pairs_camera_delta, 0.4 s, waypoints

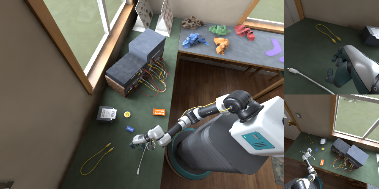R -38 390 921, -14 84 52, -98 -20 7, 12, tips 17 28 106, 18 66 107, 7 44 74, -10 40 66, -21 39 60. Base. Camera 1054, 3 -48 -88

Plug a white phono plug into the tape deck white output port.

position x=+2 y=+0 z=-1 rotation rx=+0.0 ry=-0.1 rz=+0.1 grip=-1 thumb thumb_x=+0 thumb_y=+0 thumb_z=+0 index index_x=+0 index_y=+0 index_z=+0 middle middle_x=+0 middle_y=+0 middle_z=+0 ring ring_x=+0 ring_y=+0 ring_z=+0 little little_x=+0 little_y=+0 little_z=+0 | base forward=+21 left=+52 turn_left=-0.1
